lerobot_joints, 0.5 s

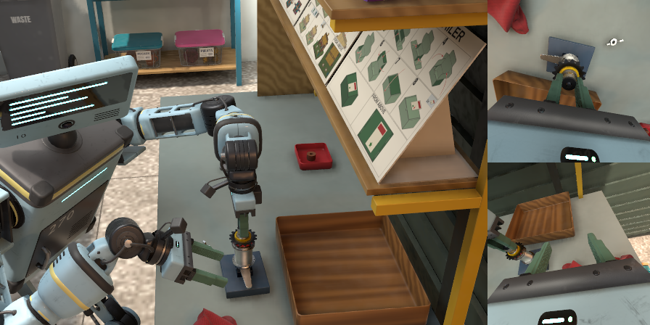R joints 107 41 -56 106 63 -62 -154, 635 -119 229, 70 51 -50, 59 -81 -1, 70. L joints 134 19 -89 74 -78 99 -87, 576 95 163, 1 0 -100, -59 81 0, 24. Torso joints 382. Base. Camera 1126 -899 1062, -41 74 -53, 88 47 -1
{"right_j1.pos": 106.7, "right_j2.pos": 41.1, "right_j3.pos": -56.2, "right_j4.pos": 106.2, "right_j5.pos": 62.8, "right_j6.pos": -62.2, "right_j7.pos": -153.6, "right_grip.pos": 64, "left_j1.pos": 133.6, "left_j2.pos": 18.7, "left_j3.pos": -89.2, "left_j4.pos": 74.0, "left_j5.pos": -78.2, "left_j6.pos": 98.9, "left_j7.pos": -87.3, "left_grip.pos": 22, "t1.pos": 381.9, "forward.pos": 0.0, "left.pos": 0.0, "turn_left.pos": 0.0}

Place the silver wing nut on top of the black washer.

{"right_j1.pos": 106.7, "right_j2.pos": 41.1, "right_j3.pos": -56.2, "right_j4.pos": 106.2, "right_j5.pos": 62.8, "right_j6.pos": -62.2, "right_j7.pos": -153.6, "right_grip.pos": 64, "left_j1.pos": 133.7, "left_j2.pos": 18.7, "left_j3.pos": -89.2, "left_j4.pos": 74.0, "left_j5.pos": -78.2, "left_j6.pos": 98.8, "left_j7.pos": -86.3, "left_grip.pos": 35, "t1.pos": 381.9, "forward.pos": 0.0, "left.pos": 0.0, "turn_left.pos": 0.0}
